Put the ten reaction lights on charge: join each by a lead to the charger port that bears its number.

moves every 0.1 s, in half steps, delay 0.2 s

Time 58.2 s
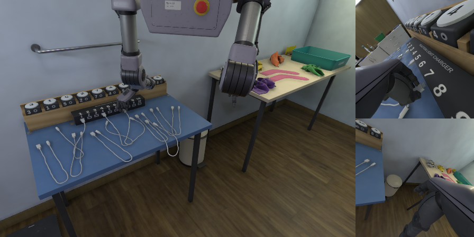C531 R577619495500600500512500599096t515488623i526605624m505606625r484606622l460602603e547553398 L425660531497600498581504558010t514466625i522440625m505441626r488457556l472460551e455581472

hold
hold
hold
hold
L497502504
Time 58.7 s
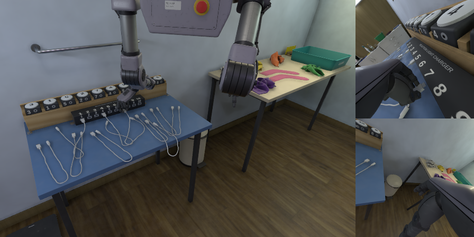C531 R577619495500600500512500599096t515488623i526605624m505606625r484606622l460602603e547553398 L425660531497600498581504558010t514466625i522440625m505441626r488457556l472460551e455581472

L495502509500502500500
L493502512
L493500512
L494500510
L494498512
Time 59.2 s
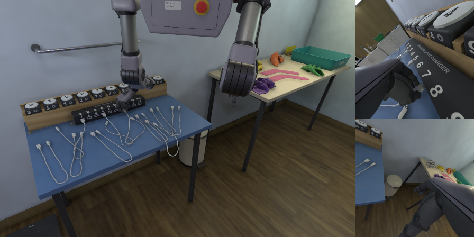C531 R577619495500600500512500599096t515488623i526605624m505606625r484606622l460602603e547553398 L424660533497600498582504558010t514466625i522440625m505441626r488457556l472460551e455581474

L493498512t507462481m500522488
L492498515
L492498515
L491498518
L490496520
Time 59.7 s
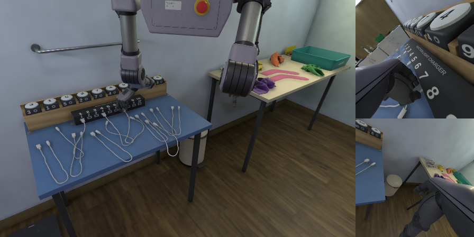C531 R577619495500600500512500599096t515488623i526605624m505606625r484606622l460602603e547553398 L424661533497600497582504558010t513466625i522441625m505441626r488457556l472460551e454581476

L491496522t509462481i498518492m500523487
L492496524
L490496525
L488494526
L489494528t508461480m500521489
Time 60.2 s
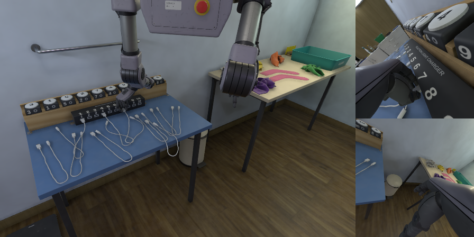C531 R577619495500600500512500599096t515488623i526605624m505606625r484606622l460602603e547553398 L423661534497600496581504558010t512466624i522441625m505441626r488457556l472460551e454580477

hold
hold
hold
hold
hold
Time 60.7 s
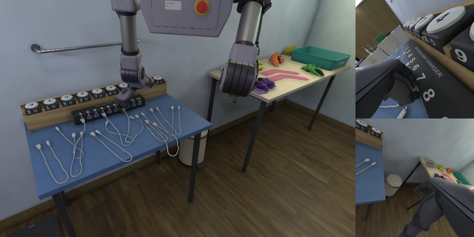C531 R577619495500600500512500599096t515488623i526605624m505606625r484606622l460602603e547553398 L423660535497600496581504558010t511466624i522440625m505440626r488457556l472460551e454580478

hold
hold
hold
hold
hold
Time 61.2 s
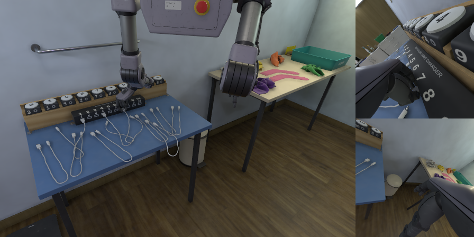C531 R577619495500600500512500599096t515488623i526605624m505606625r484606622l460602603e547553398 L423660535497600496581504558010t511466624i522440625m505440626r488457556l472460551e454580478

hold
hold
hold
hold
hold
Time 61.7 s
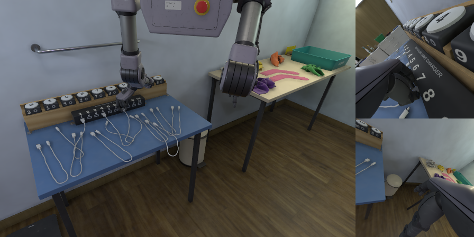C531 R577619495500600500512500599096t515488623i526605624m505606625r484606622l460602603e547553398 L423660535497600496581504558010t511466624i522440625m505440626r488457556l472460551e454580478

hold
hold
hold
L494498514t506470487i499514495m500517492
L497498508t502489497i500505499m500506498
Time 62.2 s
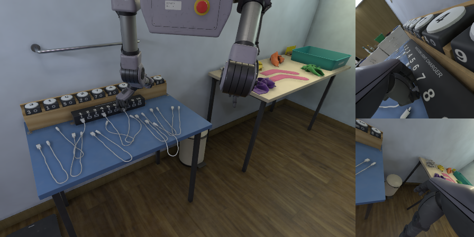C531 R577619495500600500512500599096t515488623i526605624m505606625r484606622l460602603e547553398 L423660535497600496581504558010t511466624i522440625m505440626r488457556l472460551e454580478

L499500503t500501500i500499500m500499500
L501502497
L500500496i500499500
L502494495t500500499i500499500m500499500
L501472484t500502500i500497500m500497500
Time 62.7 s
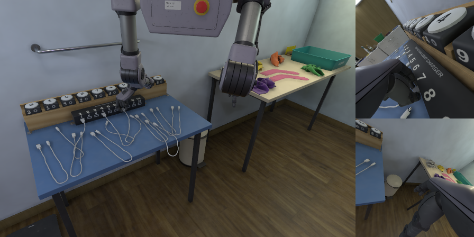C531 R577619496500600500512500599096t515488623i526605624m505606625r484606622l460602603e547553398 L423660535497600498582504558015t512468625i522438625m505438627r488457556l472460551e454581476

L500450467500498500500t501506500i501494500m500493499r500501503l500501502
L482454440499494498500t502505500m500496499r500502506l500501504
L465468415499490498500t503503500i500497500r500503507l500501504
L450486402502490499500t502500500i500501500r500501506l500501505
L447498399502488499500m500501500r500500504l500501504
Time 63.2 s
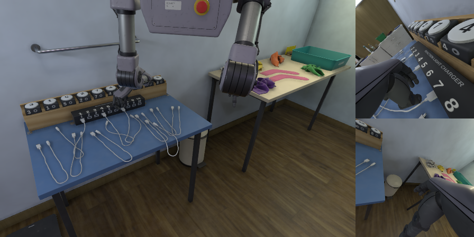C531 R577619496500600500512500599096t515488623i526605624m505606625r484606622l460602603e547553398 L420651523498600498579503561025t513473624i522433625m505433626r489460561l472461554e449580462

L446504402499488498500t501499500l500501504
L446502402499488498500r500500502l500501502
L447502399501488497500
L447506399501488497500
L448514405501490497500
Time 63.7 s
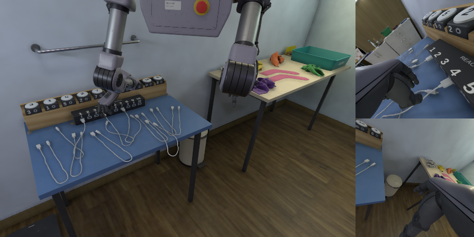C531 R577619496500600500512500599096t515488623i526605624m505606625r484606622l460602603e547553398 L406651497499600499572501569023t515473624i522434625m505434626r489460566l473462559e433571440

L452522414502490499500
L465534432500490500500
L480540459
L492528484
L497510495500498500500
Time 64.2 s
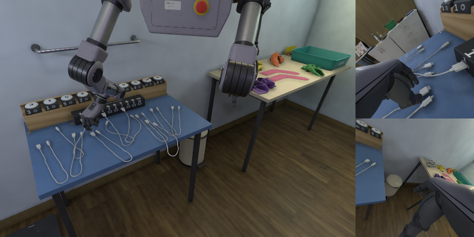C531 R577619495500600500512500599096t515488623i526605624m505606625r484606622l460602603e547553398 L395658477500600500567500575023t515473624i522434625m505434626r489460566l473462559e423563431

hold
L500500500500500500500
L501502502
L501518502500504500500
L500532504500506500500
L500532504
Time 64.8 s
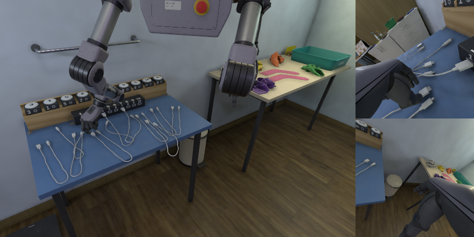C531 R577619495500600500512500599096t515488623i526605624m505606625r484606622l460602603e547553398 L395660477500600500566500575023t515473624i522434625m505434626r489460566l473462559e424564432

L499524503500502500500t500498500i500502500m500503500
L500514500t500495500i500505500m500506500
L502508499t500495500
Lt500495500i500505500m500506500
Lt500494500i500505500m500506500
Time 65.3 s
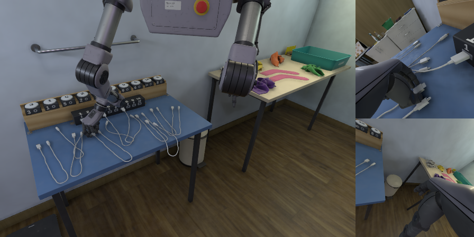C531 R577619495500600500512500599096t515488623i526605624m505606625r484606622l460602603e547553398 L395666478500600500569500573018t515471625i522437625m505438626r489460566l473462559e427567435

Lt500499500i500505500m500501500
L501506497t501491497i500503499m500504498
Lt503475491i499509496m500510495r500500497l500500498
Lt505462483i499516493m500516491
Lt505461481i499519492m500518490r500500497l500500497
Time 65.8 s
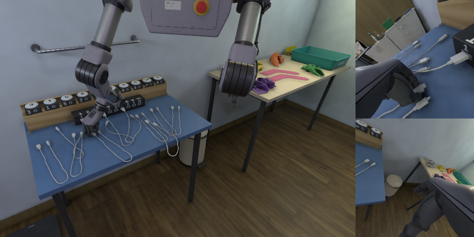C531 R577619496500600500512500599096t515488623i526605624m505606625r484606622l460602603e547553398 L394666478500600500569500573013t514470625i522441626m505442626r489460566l473462559e427567435

L502502499m500519490r500500497
L502484499r500500497l500500498
L501464502r500500497l500500498
L493444517500506500500
L489440537498512501500i498520491m500520489r500499497l500499498
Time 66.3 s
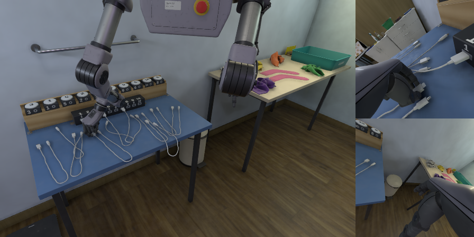C531 R577619495500600500512500599096t515488623i526605624m505606625r484606622l460602603e547553398 L395664478500600500568500573010t514467624i522441625m505441626r489460561l473462556e425565433

L483462562496516502500
L478492579497520504500r500499497l500499498
L474518579497520504500
L472530567499518503500
L473526551r500498499l500499499
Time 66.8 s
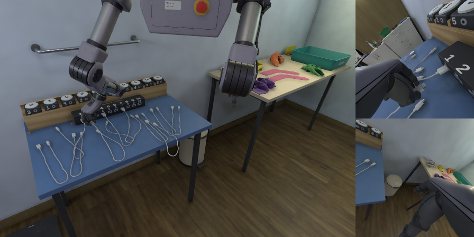C531 R577619496500600500512500599096t515488623i526605624m505606625r484606622l460602603e547553398 L390656491498600498577502563010t514467624i522441625m505441626r488459557l473461553e422567440

L478516537501504502500
L485506520
hold
hold
hold
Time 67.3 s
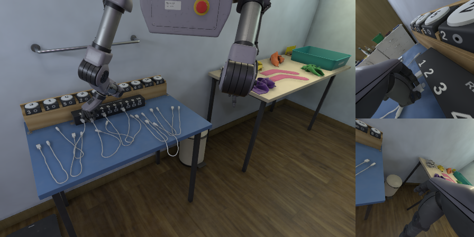C531 R577619496500600500512500599096t515488623i526605624m505606625r484606622l460602603e547553398 L385660502497600498581504558010t514467624i522441625m505441626r488457556l472460552e422571449

L497502504500502500500
L494502510500504500500
L491500513
L492500511
L493500508
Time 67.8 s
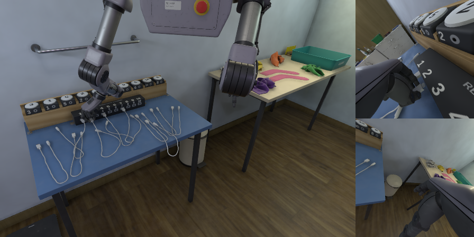C531 R577619495500600500512500599096t515488623i526605624m505606625r484606622l460602603e547553398 L384661503497600498582503557010t514467624i522441625m505441626r488457556l472460552e422571450

L494498510
L494498512
L494498514t508463482l500499499
L494498516
L493498519
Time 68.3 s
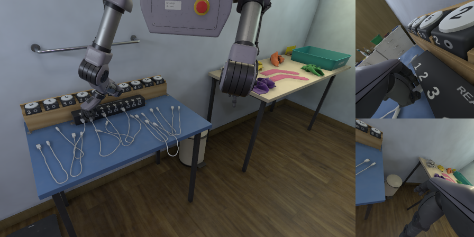C531 R577619495500600500512500599096t515488623i526605624m505606625r484606622l460602603e547553398 L383660504497600498582504557010t513467624i521441625m505441626r488457556l472460552e421571452

L492498520
L491496522
L491496522
L490496525
L491496527503502501500
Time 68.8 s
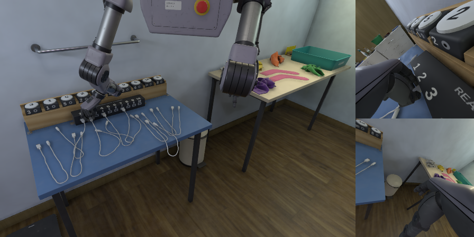C531 R577619495500600500512500599096t515488623i526605624m505606625r484606622l460602603e547553398 L383661505497600497582504557010t513467624i521441625m505441626r488457556l472459551e421571453

L491496527
hold
hold
Lt507462481i498519492
hold
